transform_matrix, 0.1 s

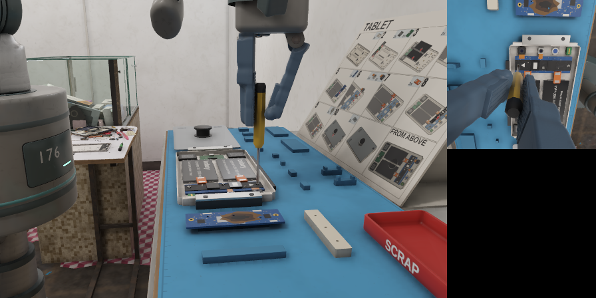R 610 -177 122, 0 -1 -100, -100 -8 0, 12. Base. Camera 675 -641 203, -21 94 -26, 98 22 0
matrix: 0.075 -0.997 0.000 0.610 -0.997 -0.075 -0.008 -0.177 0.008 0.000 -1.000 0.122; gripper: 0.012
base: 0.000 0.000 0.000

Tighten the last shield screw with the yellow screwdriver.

matrix: -0.147 -0.989 -0.002 0.610 -0.989 0.147 -0.007 -0.175 0.007 0.001 -1.000 0.117; gripper: 0.003
